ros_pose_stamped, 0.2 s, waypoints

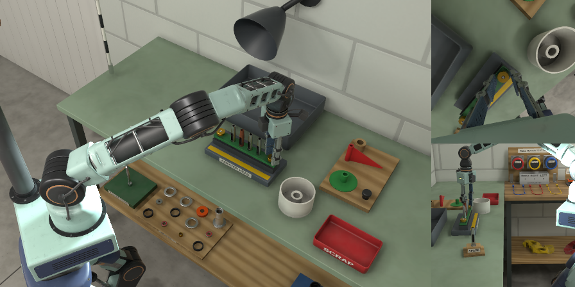R 650 35 893, 1 0 -100, -12 -99 0, 38. Base. Camera 45 -849 2025, 29 64 -71, 91 -42 -1
pose: {position: {x: 0.6501, y: 0.0351, z: 0.8934}, orientation: {x: -0.998, y: 0.062, z: -0.004, w: 0.002}}
gripper: {position: 0.0382}
base: {forward: 0.0000, left: 0.0000, turn_left: 0.000}

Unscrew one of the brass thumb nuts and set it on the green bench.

pose: {position: {x: 0.6498, y: 0.0351, z: 0.8929}, orientation: {x: -0.950, y: 0.312, z: 0.000, w: 0.002}}
gripper: {position: 0.0393}
base: {forward: -0.0002, left: 0.0002, turn_left: 0.000}
